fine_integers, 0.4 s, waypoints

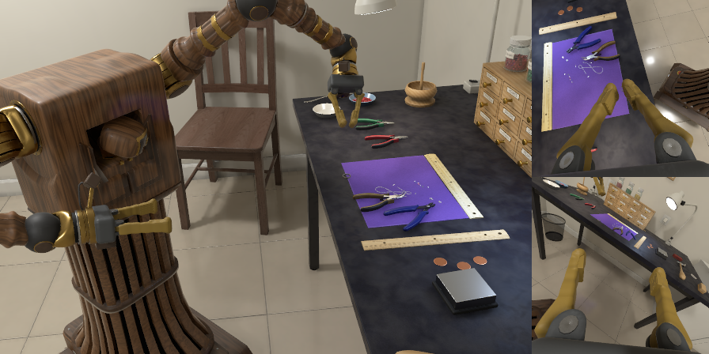R 375 -91 879, 41 90 -16, 91 -38 19, 100. L 450 463 891, 45 -55 -70, -70 -70 11, 8. Camera 1104 -553 1434, -59 63 -50, 75 66 -6
37548,-9096,87947,-15908,-12544,-15323,10000,45036,46298,89075,24139,-9395,9390,828

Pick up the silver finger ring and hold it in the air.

37612,-9135,79070,-15929,-12547,-15327,10000,45078,46238,80222,24144,-9390,9388,914
